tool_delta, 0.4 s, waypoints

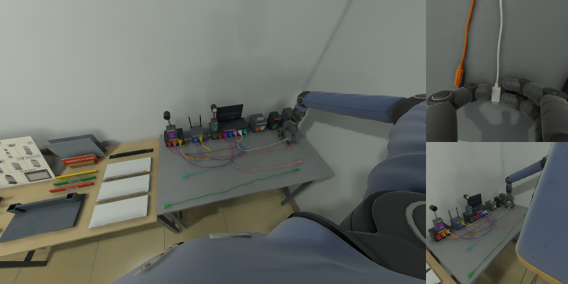R 548 835 708, 5 100 -2, -37 3 93, 17, tips 0 -20 158, 15 19 160, -15 19 160. Base. Head -12 50. Camera 1619, 0 77 64, 100 1 0

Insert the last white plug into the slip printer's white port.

R500499503500500500497t500499501i500494500m500498500 B500500501
